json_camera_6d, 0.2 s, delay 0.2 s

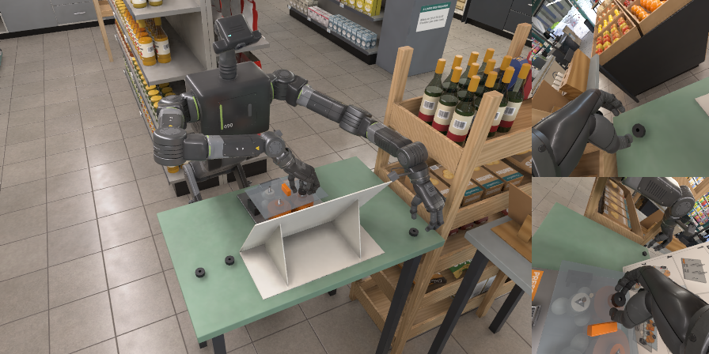R 123 43 1371, 0 78 63, 100 1 -2, 33, tips 15 23 124, 24 71 125, 7 71 125, -10 41 63, -22 39 56. L 501 142 1293, 1 78 62, -57 -51 65, 45, tips 15 -17 124, 23 -76 126, 6 -77 126, -10 -40 66, -22 -39 60. Base. Camera 992, -1 -78 -63
{"right": {"position": [0.123, 0.043, 1.371], "rotation": [0.024, -0.628, 0.778, 1.000, 0.012, -0.021], "gripper": 0.033, "thumb": [0.015, 0.023, 0.124], "index": [0.024, 0.071, 0.125], "middle": [0.007, 0.071, 0.125], "ring": [-0.010, 0.041, 0.063], "little": [-0.022, 0.039, 0.056]}, "left": {"position": [0.501, 0.142, 1.293], "rotation": [-0.822, 0.362, -0.439, -0.569, -0.509, 0.646], "gripper": 0.045, "thumb": [0.015, -0.017, 0.124], "index": [0.023, -0.076, 0.126], "middle": [0.006, -0.077, 0.126], "ring": [-0.010, -0.040, 0.066], "little": [-0.022, -0.039, 0.060]}, "base": [0.000, 0.000, 0.000]}

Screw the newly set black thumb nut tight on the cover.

{"right": {"position": [0.124, 0.045, 1.368], "rotation": [-0.605, -0.494, 0.624, 0.796, -0.382, 0.470], "gripper": 0.033, "thumb": [0.015, 0.023, 0.124], "index": [0.023, 0.071, 0.125], "middle": [0.007, 0.071, 0.125], "ring": [-0.010, 0.041, 0.066], "little": [-0.021, 0.038, 0.058]}, "left": {"position": [0.501, 0.143, 1.293], "rotation": [-0.823, 0.361, -0.439, -0.569, -0.509, 0.646], "gripper": 0.044, "thumb": [0.015, -0.017, 0.124], "index": [0.023, -0.076, 0.126], "middle": [0.006, -0.077, 0.126], "ring": [-0.010, -0.040, 0.066], "little": [-0.021, -0.039, 0.059]}, "base": [0.000, 0.000, 0.000]}
